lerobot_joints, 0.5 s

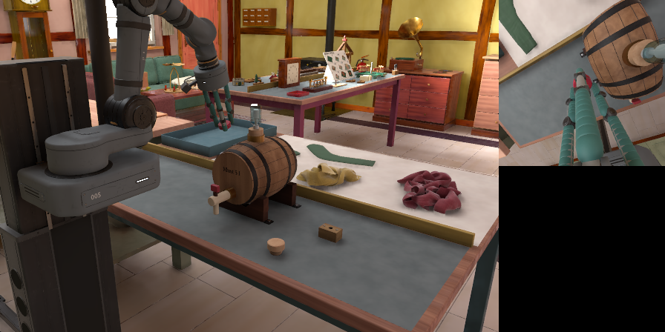R joints -89 1 2 120 -10 45 -29, 68 513 1057, -1 32 -95, 97 23 7, 40. Torso joints 767. Base. Camera 993 -514 1382, -59 74 -32, 78 62 0
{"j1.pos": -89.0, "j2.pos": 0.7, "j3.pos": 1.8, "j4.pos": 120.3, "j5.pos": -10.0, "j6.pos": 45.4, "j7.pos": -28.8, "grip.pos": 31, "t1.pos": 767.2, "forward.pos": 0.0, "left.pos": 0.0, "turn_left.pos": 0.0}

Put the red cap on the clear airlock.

{"j1.pos": -79.6, "j2.pos": -2.6, "j3.pos": 4.3, "j4.pos": 90.6, "j5.pos": -25.7, "j6.pos": 90.6, "j7.pos": -48.7, "grip.pos": 24, "t1.pos": 767.2, "forward.pos": -0.1, "left.pos": 0.0, "turn_left.pos": 0.0}
